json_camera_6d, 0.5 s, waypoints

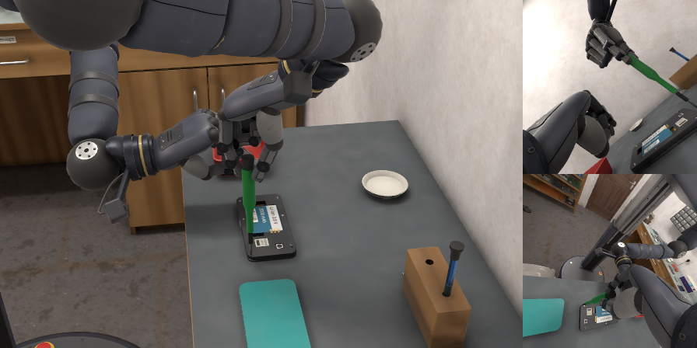R -12 -7 846, 0 82 57, -93 -21 31, 1, tips 19 37 124, 18 62 125, 7 45 63, -10 43 56, -22 42 51. L -15 -17 978, 85 29 44, -51 69 52, 0, tips 21 -44 81, 17 -48 124, 6 -44 74, -10 -40 66, -23 -38 60. Base. Camera 1489, -1 -83 -56
{"right": {"position": [-0.012, -0.007, 0.846], "rotation": [-0.372, 0.529, -0.763, -0.928, -0.208, 0.308], "gripper": 0.001, "thumb": [0.019, 0.037, 0.124], "index": [0.018, 0.062, 0.125], "middle": [0.007, 0.045, 0.063], "ring": [-0.010, 0.043, 0.056], "little": [-0.022, 0.042, 0.051]}, "left": {"position": [-0.015, -0.017, 0.978], "rotation": [0.145, 0.666, -0.732, -0.506, 0.686, 0.523], "gripper": 0.000, "thumb": [0.021, -0.044, 0.081], "index": [0.017, -0.048, 0.124], "middle": [0.006, -0.044, 0.074], "ring": [-0.010, -0.040, 0.066], "little": [-0.023, -0.038, 0.060]}, "base": [0.000, 0.000, 0.000]}

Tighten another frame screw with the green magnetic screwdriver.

{"right": {"position": [-0.010, -0.008, 0.847], "rotation": [-0.374, 0.558, -0.741, -0.926, -0.266, 0.268], "gripper": 0.000, "thumb": [0.021, 0.057, 0.116], "index": [0.020, 0.040, 0.116], "middle": [0.007, 0.045, 0.063], "ring": [-0.010, 0.042, 0.056], "little": [-0.021, 0.041, 0.051]}, "left": {"position": [-0.015, -0.017, 0.978], "rotation": [0.145, 0.666, -0.732, -0.506, 0.686, 0.524], "gripper": 0.000, "thumb": [0.021, -0.044, 0.081], "index": [0.017, -0.048, 0.125], "middle": [0.006, -0.044, 0.075], "ring": [-0.010, -0.040, 0.066], "little": [-0.023, -0.038, 0.060]}, "base": [0.000, 0.000, 0.000]}
